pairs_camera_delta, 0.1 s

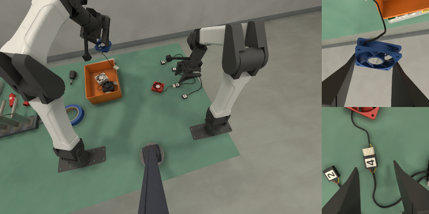R 94 -160 738, -24 53 81, -28 -84 47, 55. L -274 -292 623, 9 -12 99, -97 -23 7, 59. Camera 627, 0 -48 -88

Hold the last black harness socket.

R: position x=+2 y=+9 z=+5 rotation rx=-0.7 ry=+0.3 rz=-0.2 grip=-1 | L: position x=-33 y=+19 z=-19 rotation rx=-3.3 ry=+0.7 rz=+4.8 grip=-3
